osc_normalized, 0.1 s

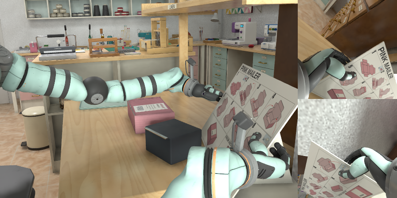R 675 -146 910, 53 84 13, 75 -39 -54, 28, tips 13 19 105, 17 59 105, 3 60 105. L 770 194 911, 10 -99 7, -83 -4 55, 28, tips 12 -19 104, 18 -59 105, 3 -60 105. Base. Camera 335 -588 1142, 23 94 -26, 97 -25 -3

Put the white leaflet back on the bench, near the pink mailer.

[0.000, 0.000, 0.000, 0.000, 0.000, 0.000, 0.32, 0.000, 0.000, 0.000, 0.000, 0.000, 0.000, 0.000, 0.000, 0.000, 0.000, 0.000, 0.000, 0.000, 0.000, 0.000, 0.29, 0.000, 0.000, 0.000, 0.000, 0.000, 0.000, 0.000, 0.000, 0.000, 0.000, 0.000, 0.000]
